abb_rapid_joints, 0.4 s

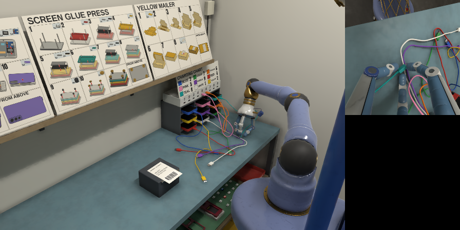R joints 74 82 73 51 -49 100 -66, 433 -365 24, -10 48 -87, 77 59 24, 21, tips 0 -18 146, 16 10 146, -16 10 146. Torso joints 459. Base. Camera -130 816 759, 59 -67 -45, -75 -66 0
MoveAbsJ [74.4,81.8,72.6,50.8,-49.1,100.1,-66.2], vmax, fine, tool0;
g_MoveTo 21.5;
Set_thumb [0.0,-18.4,146.3];
Set_index [16.1,9.6,146.2];
Set_middle [-16.4,9.7,146.2];
Set_torso [459.3];
Set_base [0.0,0.0,0.0];

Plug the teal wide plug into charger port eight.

g_MoveTo 9.2;
Set_thumb [0.0,-11.8,146.4];
Set_index [10.4,6.5,146.3];
Set_middle [-10.3,6.6,146.3];
